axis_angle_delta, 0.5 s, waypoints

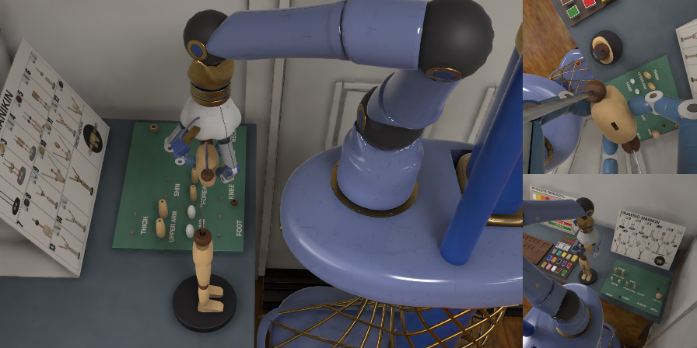R 354 59 335, 0 3 -100, 55 -84 -3, 39, tips 0 -28 133, 26 14 132, -21 13 132. Base. Camera 315 808 1160, -4 -66 -75, -100 1 5

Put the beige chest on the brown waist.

position: 0.8 6.2 4.0; rotation: 0.91 0.40 -0.07 1.0; gripper: 2.4; thumb: 0.0 0.7 -0.4; index: -1.5 -0.8 -0.8; middle: 1.1 -0.1 -0.5
base: 0.0 0.0 0.0
